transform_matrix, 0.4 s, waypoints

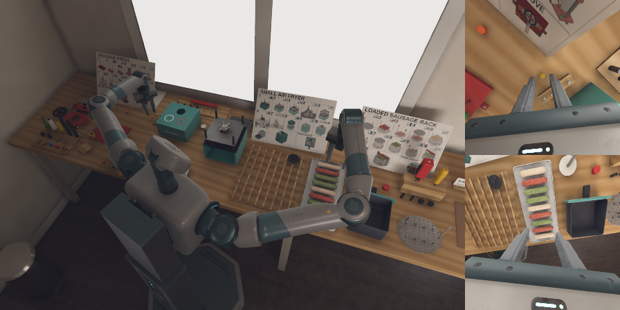R 624 -399 318, 0 0 -100, 0 -100 0, 62. L 536 736 49, 0 0 -100, 93 -38 0, 34. Base. Camera -294 -598 1446, 48 40 -78, 61 -79 -4
right matrix: 1.000 0.001 -0.001 0.624 0.001 -1.000 -0.002 -0.399 -0.001 0.002 -1.000 0.318; gripper: 0.062
left matrix: 0.375 0.927 -0.001 0.536 0.927 -0.375 -0.001 0.736 -0.001 0.000 -1.000 0.049; gripper: 0.034
base: 0.000 0.000 0.000

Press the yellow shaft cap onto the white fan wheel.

right matrix: 1.000 0.000 -0.001 0.624 0.000 -1.000 -0.001 -0.399 -0.001 0.001 -1.000 0.318
left matrix: 0.382 0.924 0.003 0.537 0.924 -0.382 -0.001 0.736 0.000 0.004 -1.000 0.031
base: 0.000 0.000 -0.001
